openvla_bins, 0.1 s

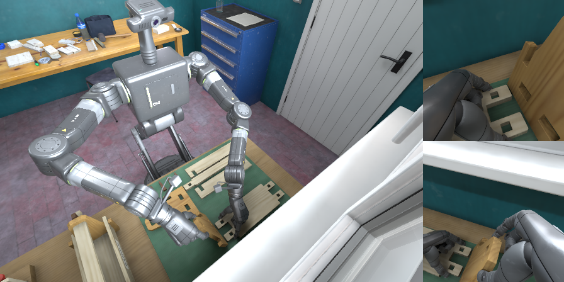R -38 278 665, 41 32 86, 61 61 -51, 37, tips 15 11 124, 15 80 125, 6 45 63, -10 42 56, -22 42 51. L 68 350 832, -39 79 48, -60 -61 52, 57, tips 15 1 125, 15 -96 126, 6 -44 65, -9 -41 58, -21 -40 52. Base. Camera 880, 1 -66 -75

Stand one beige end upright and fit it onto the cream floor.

135 124 131 134 136 122 59 128 128 128 128 128 128 128 128 128 128 128 128 128 128 128 128 128 128 128 128 128 110 128 128 128 128 128 128 128 128 128 128 128 128 128 128 128 128 128 128
